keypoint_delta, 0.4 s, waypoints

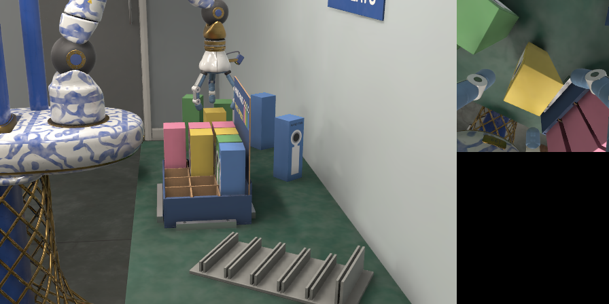R -38 377 1618, -1 100 -1, 17 0 -99, 92, tips 0 -54 147, 47 27 147, -47 27 146. Base. Camera 569, 0 31 95, 100 0 0

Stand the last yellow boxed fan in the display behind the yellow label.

R497503499504498492503500513t500507500i494497500m506496500 B500500500
